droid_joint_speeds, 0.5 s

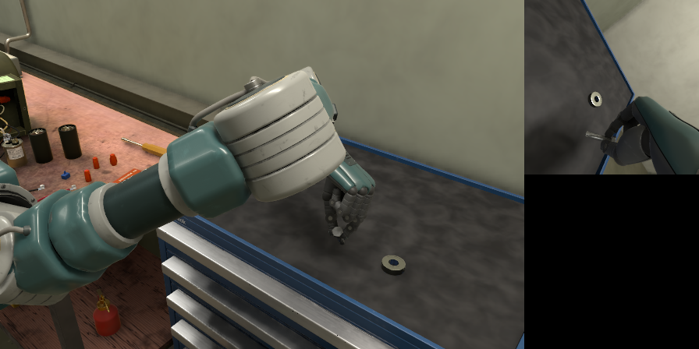R joints 140 47 -142 103 -87 105 -70, 461 -353 65, -32 -6 -95, 18 -98 0, 0, tips 16 36 125, 17 55 125, 6 45 64, -11 42 57, -22 42 52. Torso joints 623. Camera -85 -659 529, 65 56 -51, 65 -76 -1

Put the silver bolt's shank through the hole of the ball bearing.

[-0.10, -0.11, -0.03, -0.12, -0.21, 0.00, -0.71, 1.00, 0.000, 0.000, 0.000, 0.000, 0.000, 0.000, 0.000, 0.000, 0.000, 0.000, 0.000, 0.000, 0.000, 0.000, 0.000, 0.000]
